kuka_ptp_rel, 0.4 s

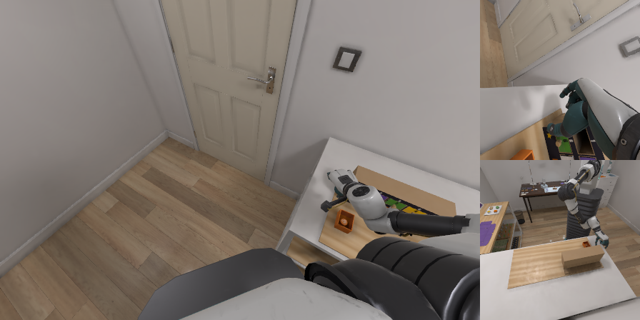R joints -59 78 106 -33 -38 102, 304 -501 97, 13 -35 -93, 98 -10 18, 43, tips 15 7 124, 15 86 125, 7 43 74, -10 40 66, -22 39 59. Torso joints 449. Base. Camera 61 -30 745, 59 -19 -78, -31 -95 0

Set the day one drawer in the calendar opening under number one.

PTP_REL {A1 3.79, A2 -1.03, A3 -8.73, A4 -3.19, A5 23.95, A6 -11.43}
GRIP(42.8)
